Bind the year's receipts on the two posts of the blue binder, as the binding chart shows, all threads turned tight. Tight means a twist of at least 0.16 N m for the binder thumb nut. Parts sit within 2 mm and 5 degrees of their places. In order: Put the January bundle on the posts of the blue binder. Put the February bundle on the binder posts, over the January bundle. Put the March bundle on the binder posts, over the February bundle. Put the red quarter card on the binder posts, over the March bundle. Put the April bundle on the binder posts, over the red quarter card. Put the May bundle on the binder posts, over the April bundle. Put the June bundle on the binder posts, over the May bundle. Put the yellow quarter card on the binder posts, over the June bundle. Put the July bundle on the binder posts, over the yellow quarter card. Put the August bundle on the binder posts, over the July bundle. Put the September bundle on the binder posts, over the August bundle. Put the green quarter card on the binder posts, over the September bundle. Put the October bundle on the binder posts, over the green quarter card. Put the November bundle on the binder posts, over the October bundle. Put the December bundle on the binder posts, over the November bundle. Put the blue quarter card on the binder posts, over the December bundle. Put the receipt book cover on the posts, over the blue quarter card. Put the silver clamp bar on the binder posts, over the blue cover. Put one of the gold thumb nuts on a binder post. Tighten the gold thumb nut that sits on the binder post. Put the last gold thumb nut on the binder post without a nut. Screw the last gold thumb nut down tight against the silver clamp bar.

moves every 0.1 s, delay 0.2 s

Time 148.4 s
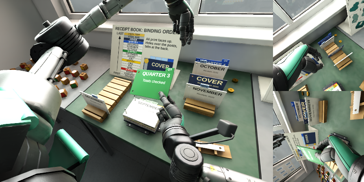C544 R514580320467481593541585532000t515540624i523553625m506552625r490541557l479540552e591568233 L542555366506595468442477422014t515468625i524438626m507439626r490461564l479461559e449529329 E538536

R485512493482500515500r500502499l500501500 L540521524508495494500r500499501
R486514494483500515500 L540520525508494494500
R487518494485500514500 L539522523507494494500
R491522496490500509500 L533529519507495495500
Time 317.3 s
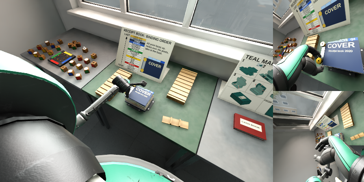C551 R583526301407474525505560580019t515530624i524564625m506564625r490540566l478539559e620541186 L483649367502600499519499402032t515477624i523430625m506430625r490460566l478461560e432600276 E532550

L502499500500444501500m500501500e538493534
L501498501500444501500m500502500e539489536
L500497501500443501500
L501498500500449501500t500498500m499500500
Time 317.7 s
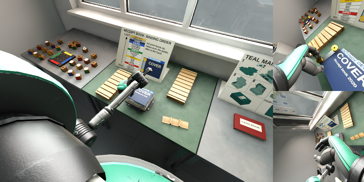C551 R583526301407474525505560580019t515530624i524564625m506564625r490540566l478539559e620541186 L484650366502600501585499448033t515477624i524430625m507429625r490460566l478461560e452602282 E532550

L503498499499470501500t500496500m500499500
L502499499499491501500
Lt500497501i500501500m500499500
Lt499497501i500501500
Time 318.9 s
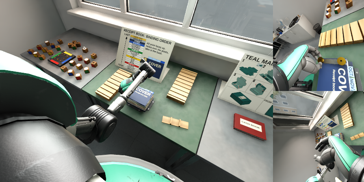C551 R583526301407474525505560580019t515530624i524564625m506564625r490540566l478539559e620541186 L484649366500600500600500502009t514457619i524431625m505436623r490460563l479461557e469596293 E532550

L494504503500555500500t503484493r500500497l500500498e443511480
L496505504500556500500i498515495l500500498e440504483
L497506505500556500500t503484493i498514495m501506497r500499497l500499498e439496488
L498507505501557500500t502489495i498511496m501503498l500499498e438487493
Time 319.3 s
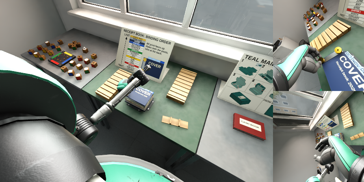C551 R583526301407474525505559580019t515530624i524564625m506564625r490540566l478539559e619541187 L483649367501600500587499450008t515459621i524433625m505439623r490460560l479461554e452601287 E532550

L499508504501557500500t502491497i498509498m501501499e439479499
L500509503501557500500t502493497i499507498m501500499r500499499l500499499e444472508
L500509503500557500500t502493498e450464516
L500509502500555500500r499499499l500499499e459459525
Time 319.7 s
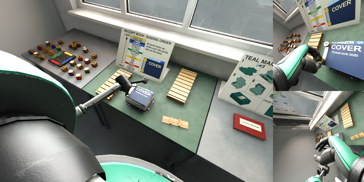C551 R583526301407474525505559580019t515530624i524564625m506564625r490540566l478539559e620541187 L483648368500600500512500401009t514460621i524434625m505440623r490459557l479460552e427596285 E532550

L500509501500549499500t503488496i498509497m500502499r499499499
L500510500499543499500t503484494i498511497m500504499
L500510500499540499500t504481492i498512496m500506498r500499499
L500510500500538499500t504480492i498513496
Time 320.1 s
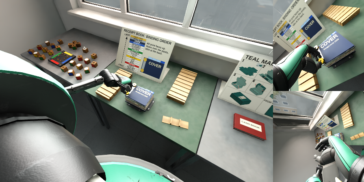C551 R583526301407474525505560580019t515530624i524564625m506564625r490540566l478539559e620541187 L484647369499600500446499416009t514461621i524434625m506439622r490458556l478459551e410579295 E532550

L500510500500537500500t504481492i498512496
L500510499499540500500t503482493m500505498
L501510498499545500500t503485494i499511497m500504498
L502509497499550499500t502487495i499510497
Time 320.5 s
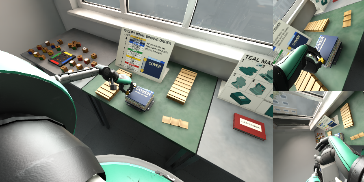C551 R583526301407474525505559580019t515530624i524564625m506564625r490540566l478539559e620541187 L484647369499600500409499458009t515460621i523434625m505439622r490457556l478459551e409570304 E532550

L502509497498554500500m501503499
L501509496498557500500t503489496i498509497
L500508496498558501500
L499507495498553501500t503490496m500503499
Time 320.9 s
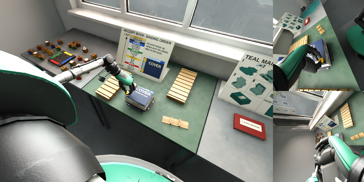C551 R583526301407474525505560580019t515530624i524564625m506564625r490540566l478539559e620541186 L484647369500600501407499537009t514460621i524434625m505439622r490457556l478459551e423574311 E532550

L498507495498533501500t502497499i499505499m501500500r500501502l500501501
L498507496498514501500t501508502i500499500m501495502r500501503l500501503
L497507496499504501500t501515504i500496501m501491503r500501506l500501506
Lt501517504m501490503r500501505l501501505
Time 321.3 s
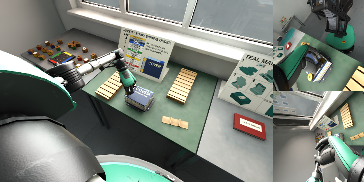C551 R583526301407474525505560580019t515530624i524564625m506564625r490540566l478539559e619541186 L484648368501600501444500583009t514461621i523434625m505439622r490458557l478459551e442573320 E532550

Lt502518504m500495501l501501502
Lt503519504r500500502l500500502
Lt504520504r500500502l500500502
L496508501499494501500t504522504r500500502
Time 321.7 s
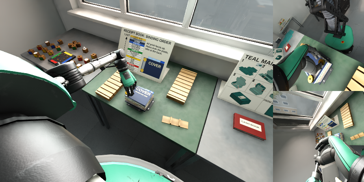C551 R583526301407474525505559580019t515530624i524564625m506564625r490540566l478539559e620541187 L485648368500600501446500584021t513466622i523430626m506430625r490459562l478460556e443573321 E532550

L496509501499474501500t504523504r500500502
L495510501499454500500t504524503r500500502l501500501e455507480
L493511501499444500500t503525503
L492512501499442500500t503525502r500501501
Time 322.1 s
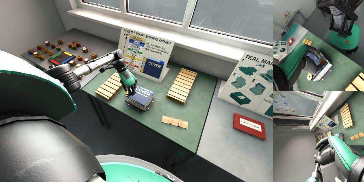C551 R583526301407474525505559580019t515530624i524564625m506564625r490540566l478539559e619541187 L485647368500600501434499575024t515469623i523430626m506430625r490459564l478460558e438574319 E532550

L492512501500444500500t503526502
L491513500500447499500t503527502
L498503502501453497500t499499500
L500499500501460498500t497485500
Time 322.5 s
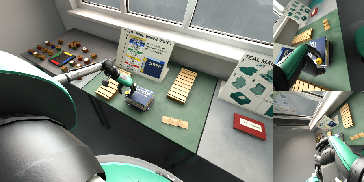C551 R583526301407474525505560580019t515530624i524564625m506564625r490540566l478539559e620541186 L484650368497600500400497494046t518491625i523430626m506430625r490460566l479460559e417574308 E532550

L500498499501464499500t497483499
L501499498500464499500t499489499e493506486
L502499499500463499500
L501500500500462500500t500498500
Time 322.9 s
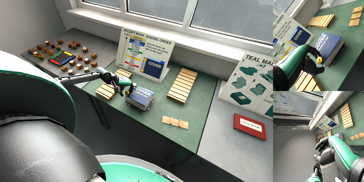C551 R583526301407474525505560580019t515530624i524564625m506564625r490540566l478539559e620541186 L483650368499600499420499440035t515480625i523430626m506430625r490460566l479460559e408570302 E532550

L500500500501457500500
L500499500501449501500
L500498500501444501500
L501498500501443501500
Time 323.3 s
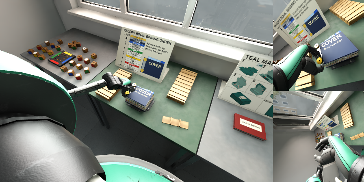C551 R583526301407474525505560580019t515530624i524564625m506564625r490540566l478539559e620541186 L484650368501600499460499408032t515477625i523430626m506430625r490460566l479460559e411580293 E532550

L502499499500443501500
L501499499500443501500e562521502
L501499499500443501500
L502499498499443501500
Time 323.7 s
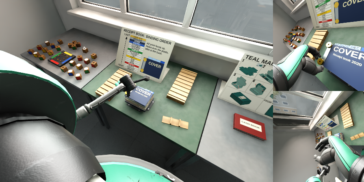C551 R583526301407474525505560580019t515530624i524564625m506564625r490540566l478539559e620541186 L483650368502600500550499413032t515476625i523430626m506430625r490460566l479460559e431597285 E532550

L503499498499443501500
L503498498499444501500t500499500i500502500m500501500e556487524
L503498498499460501500t500495500i500506500m500505500
hold
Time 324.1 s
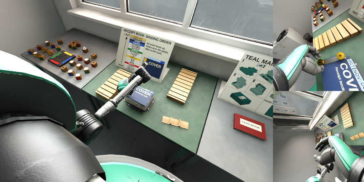C551 R583526301407474525505560580019t515530624i524564625m506564625r490540566l478539559e620541186 L482650367501600501595499470032t515476625i523430626m506430625r490460566l479460559e457599290 E532550

Lt500495500i500505500m500505500
L500500498499501500500t500497499i500502499m500501499
L500500499t501488496i500506498m500504498r500500498l500500499
Lt502477492i499511496m500509496r500500497l500500497
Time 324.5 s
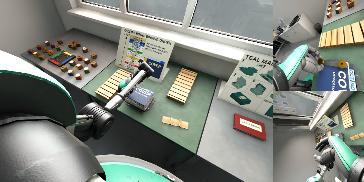C551 R583526301407474525505560580019t515530624i524564625m506564625r490540566l478539559e620541186 L483650367500600501600500504022t515472625i523436626m506435625r490460566l479460559e466596295 E532550

L500500500500501500500t503470488i498515495m499512495r500500497
L499500500500517500500r500500497l501500498
L499501501500539500500t503480493i498512496m500507497r500500497l501499498
L498501501500552500500t503481494r500500497l501499498
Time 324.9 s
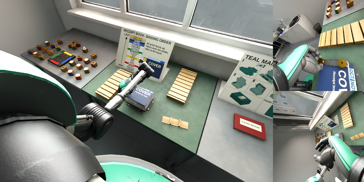C551 R583526301407474525505560580019t515530624i524564625m506564625r490540566l478539559e620541186 L483650367500600500600500501016t515469623i524437625m506438623r490460563l479460556e466596294 E532550

L498502501500556500500t503480493i498513496r500500497l500500498e440505484
L499503501499557500500i498512496r500499497l500500498
L499503501499557500500t502481494i498511497m500505499l500500498
L499503501499557499500t502483495r500499498l500499498
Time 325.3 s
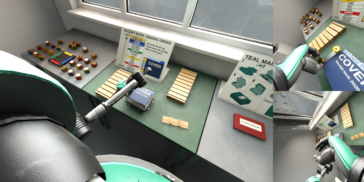C551 R583526301407474525505560580019t515530624i524564625m506564625r490540566l478539559e620541186 L483650368500600500574500432017t515469624i524437625m506439623r490460560l479460554e447600288 E532550

L499504501499557499500i498510497m500504499e441471505
L499505501500557499500t502484495r500499499l500499499e446462514
L500505500499557499500t501485496i499509498m500503499l500499499
L500505500499552499500r499499499
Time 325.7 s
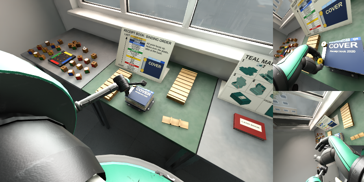C551 R583526301407474525505560580019t515530624i524564625m506564625r490540566l478539559e620541186 L483649368500600500509500400017t516470624i523437625m506439624r490459557l479459552e422592287 E532550

L499505500499544499500r499499499
L499504499499539499500t502485496i499509497
L499504499499537500500t502486496r500499499
L498505500499535500500t502488496i498508497
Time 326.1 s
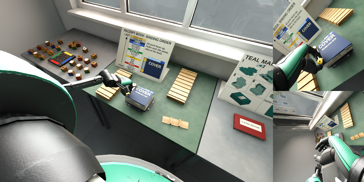C551 R583526301407474525505560580019t515530624i524564625m506564625r490540566l478539559e620541186 L484649368500600500438500421017t515470624i524437626m506438624r490458556l478458551e408575298 E532550

L499505500499534500500
L499504499499538500500t502487496i498509497
L500504499499545500500t501483495i499512497m500505498
L501504498499551500500t502478493i498515496m499508497
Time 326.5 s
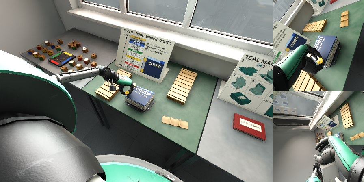C551 R583526301407474525505560580019t515530624i524564625m506564625r490540566l478539559e620541186 L484649368499600500405499469017t516469623i523436625m506438624r490457556l478458551e410569305 E532550

L501503498499555500500
L500503497499557501500t502480493i498513495
L500502497499558501500t502482494i499512496m500506498
L499501498498551501500t501488497i499508498m501504499
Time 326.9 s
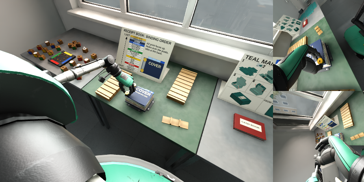C551 R583526301407474525505560580019t515530624i524564625m506564625r490540566l478539559e620541186 L484649368500600501405500532016t516469624i523436626m505439623r490457556l478458551e424574312 E532550

L498501498498531501500t501497499i500501500m500501500
L498501498499513502500t501500500i500499500m500499500
Lt501500500i500498500m500498500
Lt501501500i500497500m500497500
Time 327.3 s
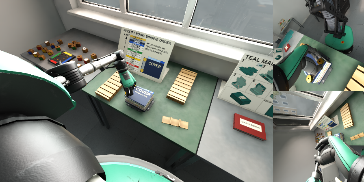C551 R583526301407474525505560580019t515530624i524564625m506564625r490540566l478539559e619541186 L484650367501600500447500585018t515471624i523436625m505439624r490457556l478458551e443572320 E532550

L499501499500500500500t501501500i499497500m500497500
Lt501503500i499496500m500496500
Li500497500
L501499500500493500500m500499500r500500501
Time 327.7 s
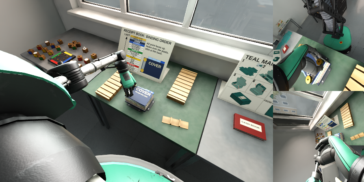C551 R583526301407474525505560580019t515530624i524564625m506564625r490540566l478539559e620541186 L484650367500600500449500586024t515473624i523433625m505435624r490457556l478458551e445572321 E532550

L500501500500474500500t500501500i501499500m500499501r500501502l500500503
L499502501500456499500m501498501r500502506l501502505e453506483
L498501501501448499500t499501500r500501504l501503505
L499500500501447499500l501502504
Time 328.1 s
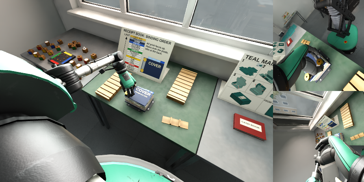C551 R583526301407474525505560580019t515530624i524564625m506564625r490540566l478539559e619541186 L484650367499600500429499571029t516475624i523431625m505432624r490458557l478458552e440573319 E532550

L499499500501447499500r500502503l500500503
L499500501501449499500r500502503l500500502
L499500501501454499500r500501503l500500502
L499499500501459499500r500500502
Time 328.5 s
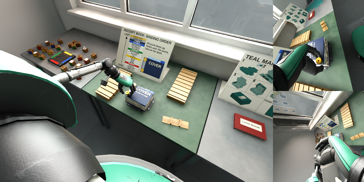C551 R583526301407474525505560580019t515530624i524564625m506564625r490540566l478539559e620541186 L484650368498600499400498502030t515476624i524430625m506431625r490460562l479460558e419573309 E532550

L499499499501463499500
L500499499501465499500r500499501
L501500499500466499500r500499501
L502500499500464499500e502522480
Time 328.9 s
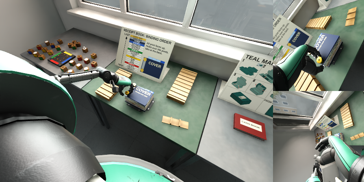C551 R583526301407474525505560580019t515530624i524564625m506564625r490540566l478539559e620541186 L483650368499600499413499451030t515476624i524430625m506431625r490461565l479461559e408568304 E532550

L502500499500457500500
L500499500501450500500
L500499501501447501500
L500499500501446501500
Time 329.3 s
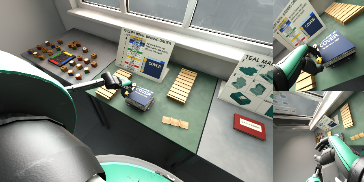C551 R583526301407474525505560580019t515530624i524564625m506564625r490540566l478539559e620541186 L484650367500600499451499413030t515476624i524430625m506431625r490460566l479461559e409576296 E532550

L501499500500447501500e548534490
L501499499500447501500
L502499499500447501500
L502499498499447501500
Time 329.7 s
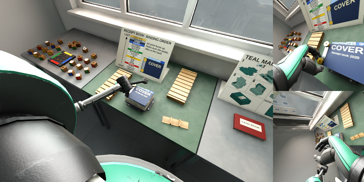C551 R583526301407474525505560580019t515530624i524564625m506564625r490540566l478539559e620541186 L483650368502600500536500407030t515476624i524430625m506431625r490460566l479461559e424593288 E532550

L502499498499448501500e558505513
L502499498499448501500
L502499499499447501500
L503499498499456501500t500496500i500505500m500503500
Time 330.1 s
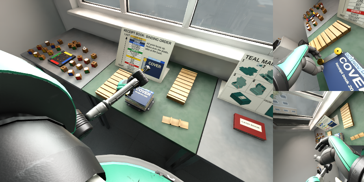C551 R583526301407474525505560580019t515530624i524564625m506564625r490540566l478539559e620541186 L482650367501600502591500458030t515476624i524430625m506431625r490460566l479461559e448599290 E532550

L503499498499477501500m500504500
Lt500496500i500505500
Lt500496500i500504500m500504500
L500500499499501500500t501492498i500504499m500503499
